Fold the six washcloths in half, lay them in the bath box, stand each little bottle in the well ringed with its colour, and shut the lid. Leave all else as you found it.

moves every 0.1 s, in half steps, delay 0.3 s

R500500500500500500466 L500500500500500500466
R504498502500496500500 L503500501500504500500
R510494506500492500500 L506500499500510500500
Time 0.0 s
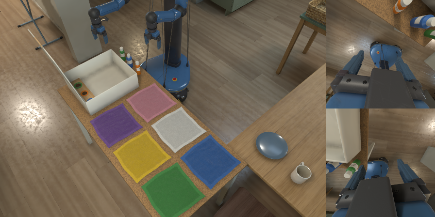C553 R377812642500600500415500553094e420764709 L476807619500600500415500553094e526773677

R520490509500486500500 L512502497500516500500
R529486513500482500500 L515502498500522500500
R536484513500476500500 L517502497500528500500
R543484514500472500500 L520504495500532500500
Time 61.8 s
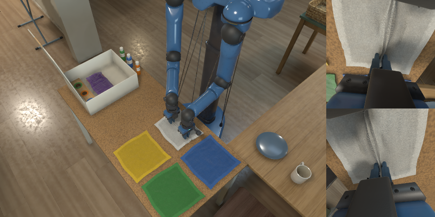C553 R507850483500600499420499440011e511782562 L529850454500600499580500560009e584787512

hold
R499488502500500500497 L501488498500500500497
R499472502 L500470500
R500454500499500502500 L498452499
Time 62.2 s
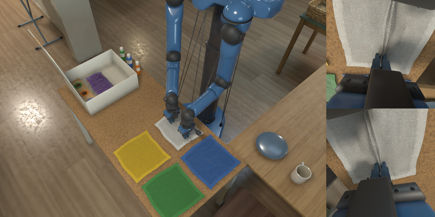C553 R507850483500600499420500440009e511782562 L529850454500600499580500560009e584787512

R500440500 L500440500499498502500
R499428502499498502497 L500428500497498503497
R497418500499498504500 L498420499497500503500
R491416498496500507500 L493416496495500506500
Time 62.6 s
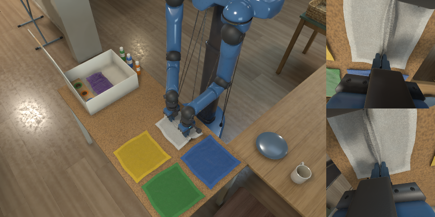C553 R507843483500600499420499440007e511783563 L529843454500600499580501560007e584787512

R483420496494500510500 L485418496492498509500
R467426493491498514500 L467426496491498514500
R450432491489498517500 L450432494490498515500
R436440493489498517500 L438440492488498514500
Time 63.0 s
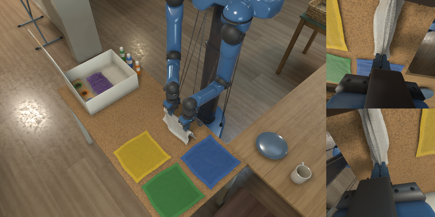C553 R506825482496600496420494440007e512782563 L528825454495600496580506560007e584787512

R429446495489498517500 L433446493488498514500
R429450497488498514500 L429450497490500515500
R426452503488500514500 L428452505490500515500
R424456509491500514500 L427456509490498512500
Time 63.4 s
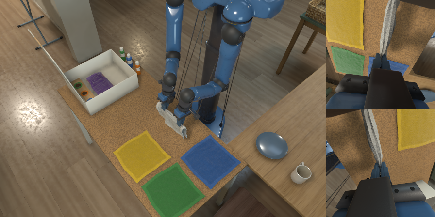C553 R494810481485598488423480440007e510782562 L516810452485598487578519560007e580787508

R424460512494498510500 L426460513492498509500
R423462514495500509500 L425464515495500509500
R423466516494500508500 L423466516494500508500
R422470518494500508500 L424468519494500508500
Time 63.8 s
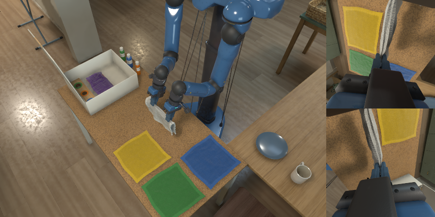C553 R478800482476595480425469441007e507782563 L500800454476595480575531559007e572787503

R421472522495500509500 L424470522494500508500
R423474526495500509500 L424474525495498509500
R423478529494500508500 L423478529495498509500
R423480532494498508500 L423482532494500508500
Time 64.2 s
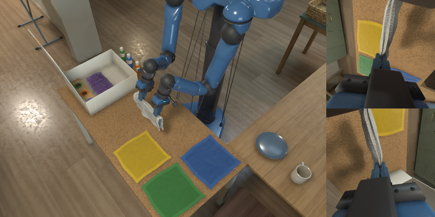C553 R460793486471593476427463442007e502782562 L483793458471593476573537557007e561785499

R425484536495498509500 L425484536494500508500
R427488540496500507500 L427488540
R428492544 L428492544497500503500
R428492544 L430492546
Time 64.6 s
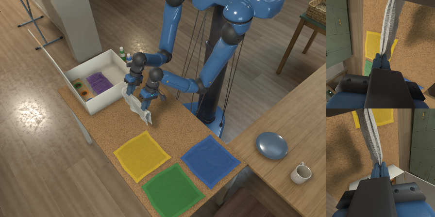C553 R443788492467590472430457443007e497781564 L466788464467590472570543556007e549781499

R428494544 L430494546
R430494546499500502500 L430494546
R432496547 L430494546500500503500
R430494548499502504500 L432494547
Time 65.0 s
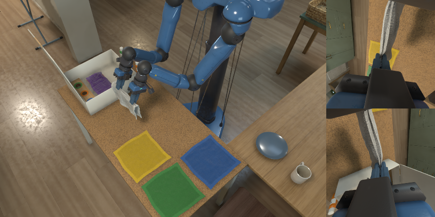C553 R427786502465589471431455444007e491781567 L450786474466589471570545556007e539777502

R430494548 L432496547497500503500
R430496548499500502500 L433496548
R433496548 L435496549
R440498546 L438498545
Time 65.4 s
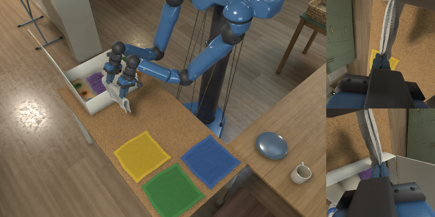C553 R411786512464589471431453444007e485780570 L434785484465589471569545556007e527770505

R450500541 L448498540
R461498530 L461498530
R472498521 L475498521
R485498511 L487500510
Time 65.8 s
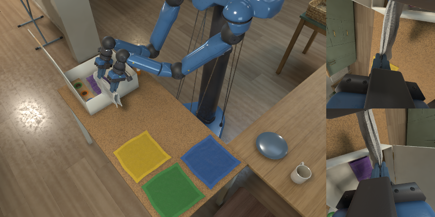C553 R399785522464589470431454444007e477778572 L421785494465589470569546556007e517761510

hold
hold
hold
hold
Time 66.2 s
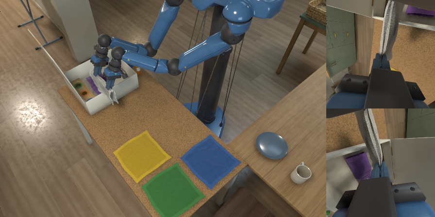C553 R392785527464588470431453444007e474776574 L415785499465589470569546556007e512756513

R502498501499500502500 L502498501499500502500
hold
hold
B500499500
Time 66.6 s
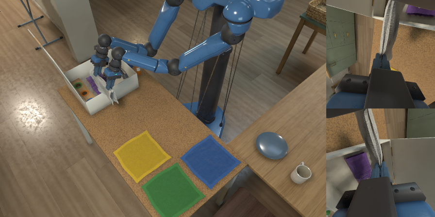C553 R392785527464588470431453444007e474776574 L415785499464589470569546556007e512756513

B500493500
B500483500
L497500503 B500472499
B500463499
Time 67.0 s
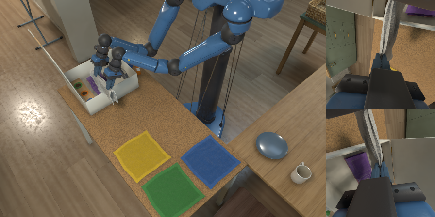C553 R392785527464588470431453445007e474777574 L415785499464588470569547556007e512756513

B500456498
B500452498
B500450498
B500450499
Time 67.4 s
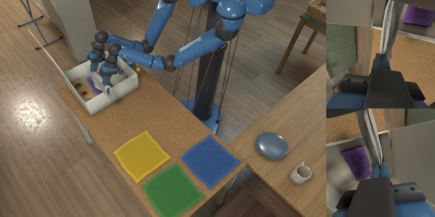C553 R384785537463588470431453445007e467777582 L407785509464588470569547556007e505756521

B500453499
R501498498 B500458499
B500464499
B500472499
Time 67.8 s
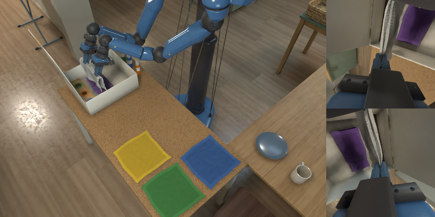C553 R369785556464588470431453445007e453777600 L392785528464588470569547555007e491756539

B500483499
B500493500
hold
hold
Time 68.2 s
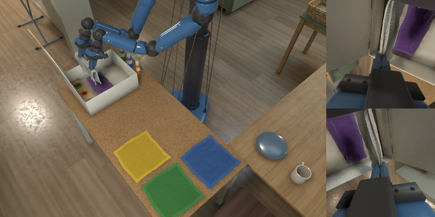C553 R359785569464588470431453445007e443777613 L382785541464588470569547555007e480756552

hold
hold
hold
hold
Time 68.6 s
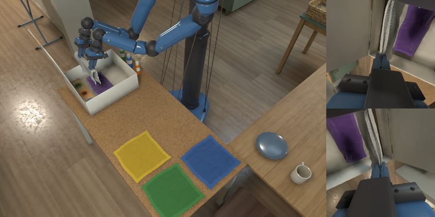C553 R360785568463588471431453445007e442777615 L382785540464588471569547555007e479756553

hold
hold
hold
hold
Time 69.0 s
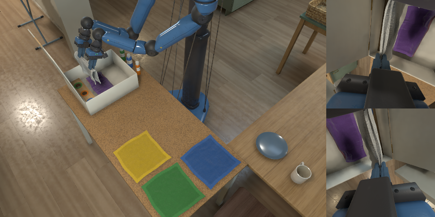C553 R359785569463588470431453445007e442777615 L381785541464588470569547555007e479756553

hold
hold
R501508496500500500500 L501508496
R503518490 L503518490500500500500
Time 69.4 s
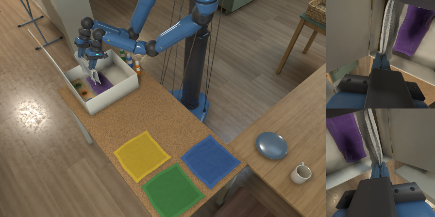C553 R360785568463588470431453445007e442777615 L382785540464588471569547555007e479756553

R504530485501500498500 L504530485501500498500
R503538484 L504538483
R501548486504498498500 L503550487504500498500
R500556490504498498500 L502556491504498498500
